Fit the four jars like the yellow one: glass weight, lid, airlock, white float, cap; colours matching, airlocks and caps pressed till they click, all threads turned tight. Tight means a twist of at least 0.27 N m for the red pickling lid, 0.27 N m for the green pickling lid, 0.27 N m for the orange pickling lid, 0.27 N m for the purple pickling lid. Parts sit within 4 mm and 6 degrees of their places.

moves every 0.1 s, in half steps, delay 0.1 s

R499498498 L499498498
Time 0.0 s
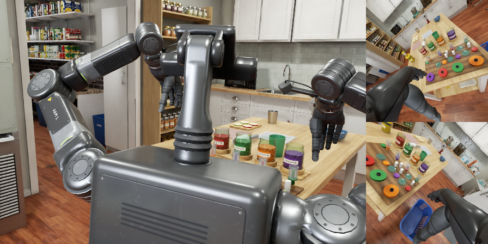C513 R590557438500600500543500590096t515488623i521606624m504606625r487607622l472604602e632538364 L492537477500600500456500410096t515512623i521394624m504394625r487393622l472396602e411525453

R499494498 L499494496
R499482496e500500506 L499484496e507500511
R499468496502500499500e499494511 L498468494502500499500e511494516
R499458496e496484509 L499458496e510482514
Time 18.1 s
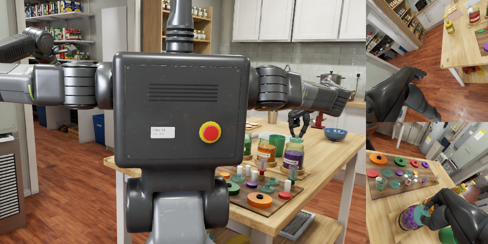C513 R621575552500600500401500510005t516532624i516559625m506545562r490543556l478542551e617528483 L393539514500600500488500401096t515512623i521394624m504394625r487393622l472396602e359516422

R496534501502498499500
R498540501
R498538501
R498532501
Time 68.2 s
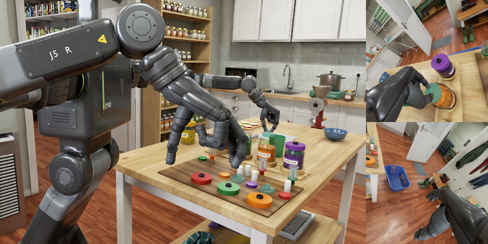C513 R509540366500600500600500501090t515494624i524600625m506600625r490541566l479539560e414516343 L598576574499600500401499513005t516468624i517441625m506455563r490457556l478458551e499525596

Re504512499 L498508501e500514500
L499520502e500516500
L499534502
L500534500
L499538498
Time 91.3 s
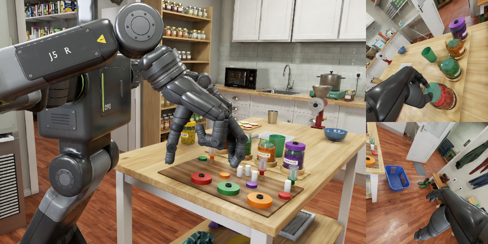C513 R509540366500600500600500501090t515494624i524600625m506600625r490541566l479539560e414517343 L553576616500600500400500493003t515466624i516439625m507456563r490458556l478459551e452516615

hold
L501500498
L498508499498498499500
L496520499
L496532499
L499538498
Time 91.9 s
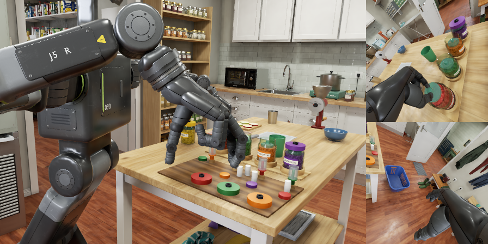C513 R509540366500600500600500501090t515494624i524600625m506600625r490541566l479539560e414517343 L552579616500600499400500492003t515466624i516439625m507456563r490458556l478459551e451516615

L502538499
L502532499
L501522498
L499514498
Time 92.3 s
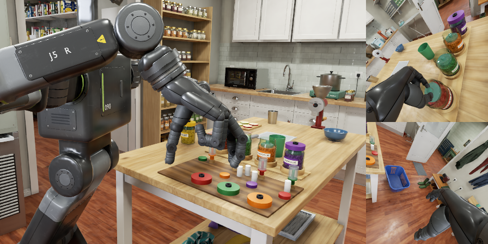C513 R509540366500600500600500501090t515494624i524600625m506600625r490541566l479539560e414517343 L552586616500600499400500492003t515466624i516439625m507456563r490458556l478459551e453516615

hold
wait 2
Lt501494498i501506498
L501496498t500499500i500501500
Lt500501500i500499500
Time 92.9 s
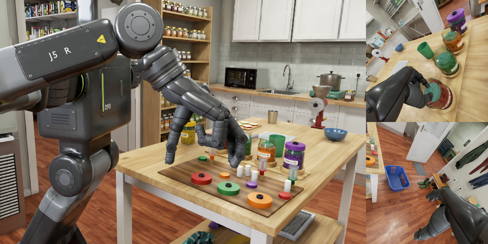C513 R509540366500600500600500501090t515494624i524600625m506600625r490541566l479539560e414517343 L552588616500600499400500492004t515466624i516439625m507456563r490458556l478459551e454516615

L501494498t500502500i500498500
hold
L500490500
L500476500t500501500m500500502r500501501l500501501
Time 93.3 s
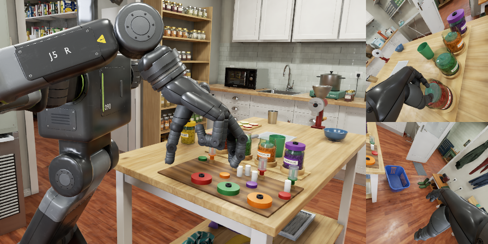C513 R509540366500600500600500501090t515494624i524600625m506600625r490541566l479539560e414517343 L552587616501600499400500492007t515468624i516436625m507456563r490458556l478459551e454516615

L500458500t500502500m500501505r501503503l501502503e486508504
L499450498m500501506r500501506l501502505e485508500
L499454498t500502500m500500504r500501505e487502499
L499474498i499499500m500500502
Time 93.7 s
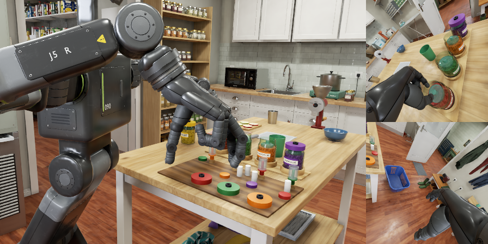C513 R509539366500600500600500501090t515494624i524600625m506600625r490541566l479539560e414517343 L552580616501600499400501492008t515470624i516436625m507457568r490460559l479460554e451517615

Lm500500502r500500502l500500502
Lr500500502
L502498499m500500502r500500502l500500502
Lm500501503r500500502
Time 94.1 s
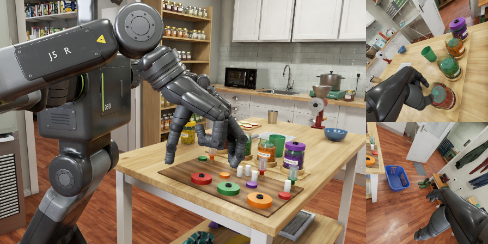C513 R509540366500600500600500501090t515494624i524600625m506600625r490541566l479539560e414517343 L552577616500600499400500492010t515471624i515435625m507457571r490460564l478461557e451516615

Lt500505502i500494502m499501507
Lt500517503i500481503m498497523
Lt500531501i505469501m498476543
Lt500534498i505469498m499444546r500500501l501500501
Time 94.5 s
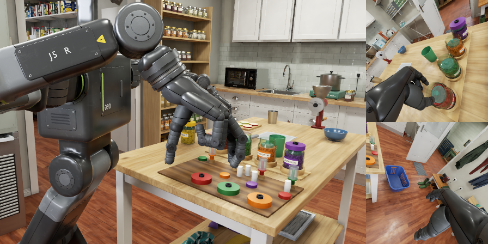C513 R508539366500600500600500501090t515494624i524600625m506600625r490541566l479539560e414517343 L552577616500600499400500492026t515481626i515422628m505457587r490460565l478461558e451516615

Lt500526496i504478495m501446529
Li505490497m501459509
Lm501482500
hold
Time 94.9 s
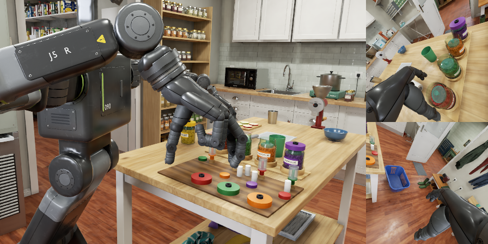C513 R509539366500600500600500501090t515494624i524600625m506600625r490541566l479539560e414517343 L552577616500600499400500492096t515511623i521398626m506399626r490460566l479461559e451516615

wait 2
L500498494500502500500t500498501i501498499
L506492476500508500500t500489502i501503500m500506500
L512488451500514500500t500483502i500508500m500511500
L520496420502524499500i500506499m500512500
